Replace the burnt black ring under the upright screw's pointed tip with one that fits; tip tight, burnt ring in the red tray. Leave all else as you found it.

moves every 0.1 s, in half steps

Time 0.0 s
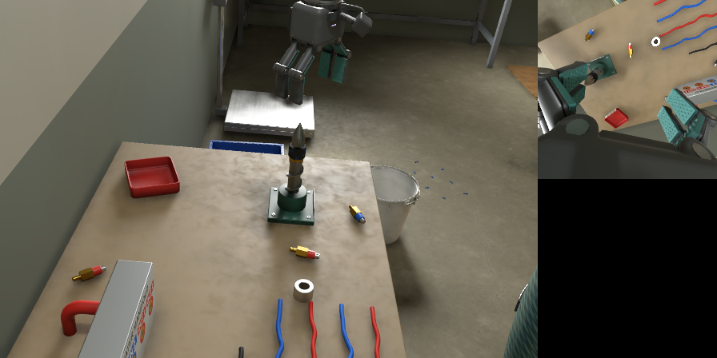C534 R524603470500600500437500423112e640534501

hold
B500500505
B500500519
R498500497 B500500537
B500500552
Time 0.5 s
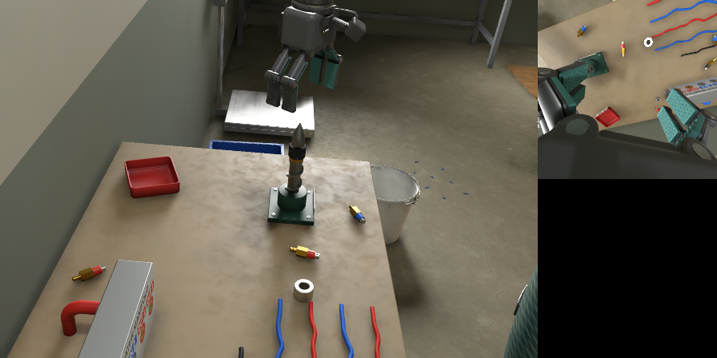C534 R519603460500600500443500418112e634534500

B500500561
R499500498 B500500564
B500500561
B500500552
B500500539
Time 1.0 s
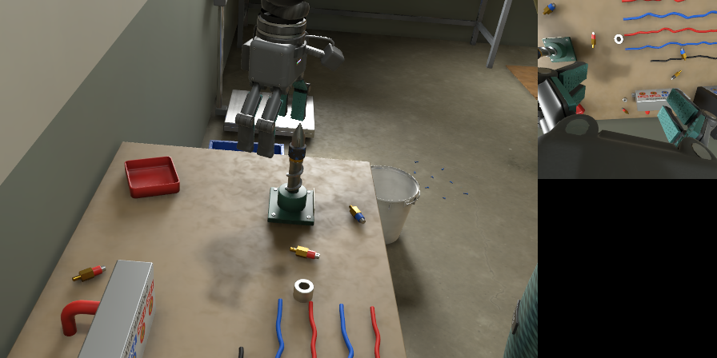C534 R508603427500600501462501408112e611534491

B500500520
R503498503
R503498505
hold
hold
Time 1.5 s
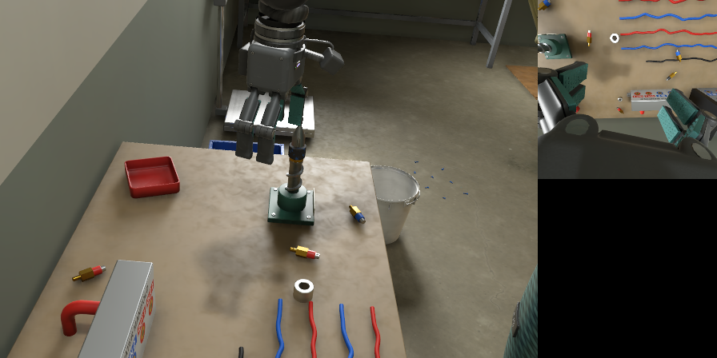C534 R507603425500600500464500407112e608534490

R501500504500502500460
R508506531500518500460
R515512562500534500460
R520516590500548500463e547490532
R522518604500558500500e554490536
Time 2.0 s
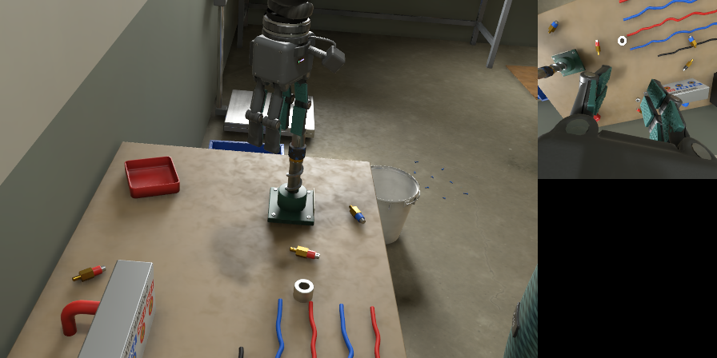C534 R511606440500600500439500421060e614532494

R524522612500562500500e557488531
R525522609500562500500e558488525
R527520609502562500500e554490520
R525520609502562500500e549492517
R524522612502562500500e545492514
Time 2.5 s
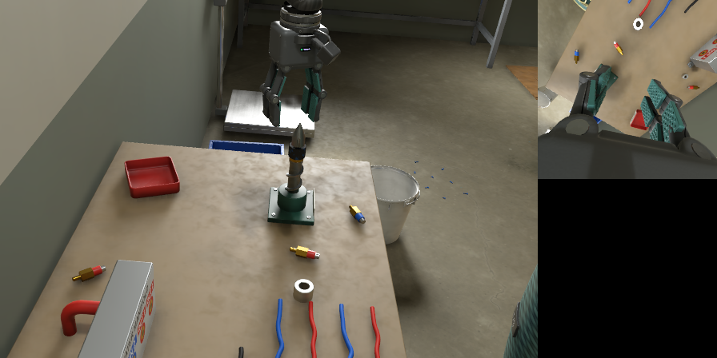C534 R517612470500600500405500468060e629530501

R524522612500562500500e542492510
R525526607500560500500e536494505
R525530607502560500500e530496503
R523542599502560500500e519496501
R520552588502558500500e508496498
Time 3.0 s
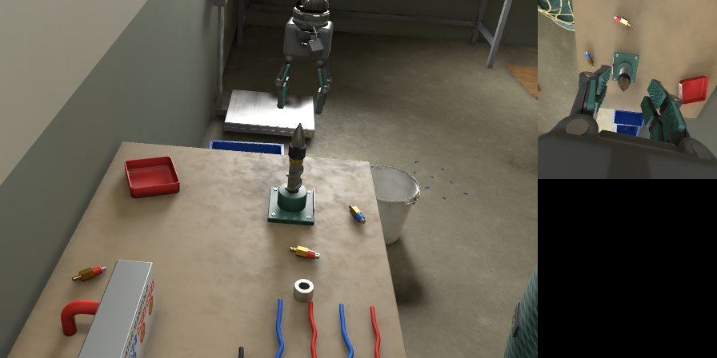C534 R524621499500600499403500525060e639528504

R513558561502548500500e494498491
R506552532502536500500e484498485
R500532510502520500500
hold
hold
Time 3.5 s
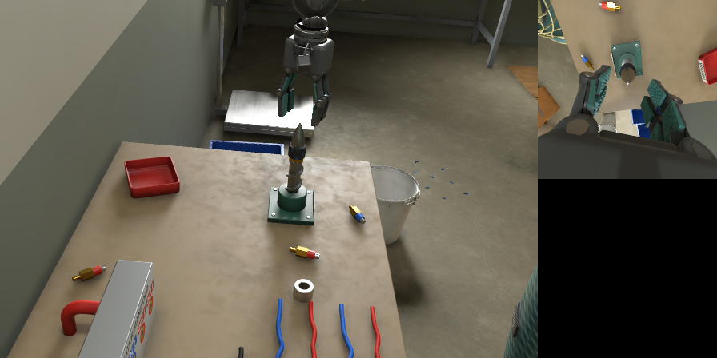C534 R525630505500600500411500546060e637528503

hold
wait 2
R500500498
R499500496
hold
hold
